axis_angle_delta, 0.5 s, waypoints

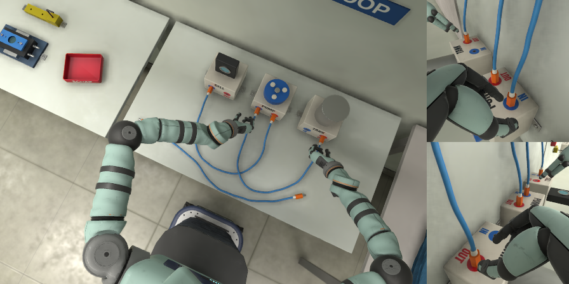R 621 -236 80, 72 -13 -68, 4 99 -14, 17, tips 13 19 105, 13 60 105, 5 36 62. L 615 64 84, 75 18 -64, -13 98 13, 17, tips 13 -19 104, 13 -61 106, 6 -36 62. Base. Camera 287 47 1214, 17 7 -98, 41 -91 0

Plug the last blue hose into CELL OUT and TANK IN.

right position: -8.3 0.4 0.9; rotation: -0.01 0.00 -1.00 21.6; thumb: 0.0 0.0 0.0; index: 0.0 0.0 0.0; middle: 0.0 0.0 0.0
left position: -6.8 14.4 0.6; rotation: 0.00 0.02 1.00 33.4; gripper: 1.8; thumb: 0.0 0.0 0.0; index: 0.0 0.0 0.0; middle: 0.0 0.0 0.0
base: 0.0 0.0 0.0
